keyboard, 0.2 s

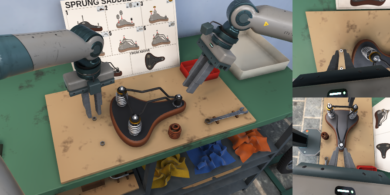R 180 556 580, -38 91 -15, -27 5 96, 20. L -119 625 513, 0 100 0, 87 0 49, 20. Base. Camera 676, 5 73 68, 100 -8 0

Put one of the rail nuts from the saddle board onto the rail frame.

R> a1 f7 i1 q3 j1 z40
